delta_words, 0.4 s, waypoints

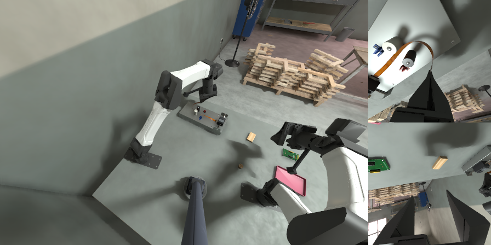R 446 510 265, -2 65 76, -99 -14 9, 75. L 109 566 571, 17 98 10, -14 -8 99, 0. Camera 1455, 0 81 58, 100 0 0

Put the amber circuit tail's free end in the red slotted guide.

L right 29 up 3 near 44 tipaway 1 cw 25 tipleft 4
